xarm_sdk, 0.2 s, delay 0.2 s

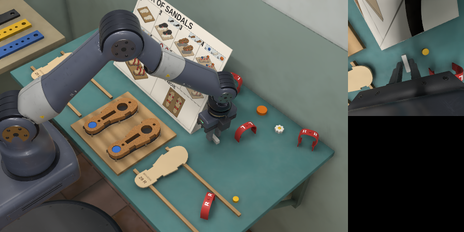R 540 -255 21, 2 9 -100, 99 -13 0, 22. Base. Camera -179 -897 1176, 44 50 -75, 76 -65 0
arm.set_servo_cartesian([540.1, -254.7, 21.4, 179.8, -5.3, 82.6])
arm.set_gripper_position(167)
base.move(0.0, 0.0, 0.0)

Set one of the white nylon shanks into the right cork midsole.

arm.set_servo_cartesian([540.2, -254.3, 21.6, 179.8, -5.2, 82.6])
arm.set_gripper_position(0)
base.move(0.1, 0.0, 0.0)
